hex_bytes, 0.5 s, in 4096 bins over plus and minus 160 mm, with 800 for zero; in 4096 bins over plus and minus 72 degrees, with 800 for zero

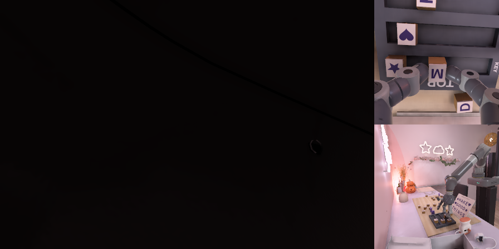R -260 451 334, -2 99 15, 85 -6 52, 20, tips 0 -22 176, 30 108 169, 0 21 178, -30 116 164. Base. Camera 510, -3 66 75, 100 5 0

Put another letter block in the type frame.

8017F884780977D7F9F67800800800800800800800800800800800800800800800
